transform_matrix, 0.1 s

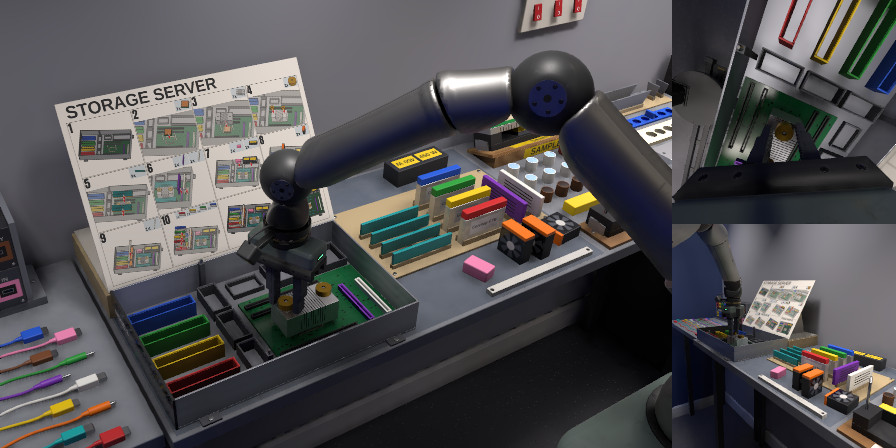R 538 362 65, 0 0 -100, 87 49 0, 33. Camera -227 790 825, 68 -46 -57, -53 -85 4
matrix: -0.487 0.873 -0.001 0.538 0.873 0.487 0.002 0.362 0.002 0.001 -1.000 0.065; gripper: 0.033

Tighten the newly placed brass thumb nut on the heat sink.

matrix: -0.814 0.581 -0.001 0.537 0.581 0.814 0.002 0.362 0.002 0.001 -1.000 0.064
